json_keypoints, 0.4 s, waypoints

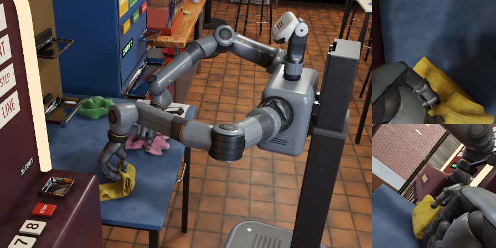R 498 257 841, -2 53 -85, -5 85 53, 0, tips 24 43 81, 23 47 124, 6 44 75, -13 40 67. L 512 435 840, -38 -20 -90, -79 -43 43, 5, tips 17 -36 123, 24 -57 124, 6 -58 124, -13 -53 121. Base. Camera -99 1521 1705, 29 -83 -48, -94 -35 3
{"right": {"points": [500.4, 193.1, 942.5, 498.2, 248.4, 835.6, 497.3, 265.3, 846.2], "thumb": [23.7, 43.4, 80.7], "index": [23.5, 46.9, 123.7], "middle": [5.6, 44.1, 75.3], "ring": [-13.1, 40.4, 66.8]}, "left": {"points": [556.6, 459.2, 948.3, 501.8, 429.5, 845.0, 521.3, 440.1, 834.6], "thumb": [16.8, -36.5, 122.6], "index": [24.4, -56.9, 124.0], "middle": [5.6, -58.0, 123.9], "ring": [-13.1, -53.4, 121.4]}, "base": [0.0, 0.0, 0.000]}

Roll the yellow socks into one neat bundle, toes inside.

{"right": {"points": [500.9, 194.0, 942.7, 498.8, 249.4, 835.8, 497.9, 266.3, 846.4], "thumb": [23.8, 43.8, 80.1], "index": [23.5, 45.8, 123.9], "middle": [5.6, 44.1, 75.2], "ring": [-13.0, 40.6, 66.7]}, "left": {"points": [569.0, 466.9, 942.1, 511.3, 432.2, 842.3, 526.6, 441.4, 832.3], "thumb": [17.9, -43.3, 120.5], "index": [23.7, -52.9, 122.7], "middle": [5.6, -56.2, 123.1], "ring": [-13.4, -54.2, 121.0]}}
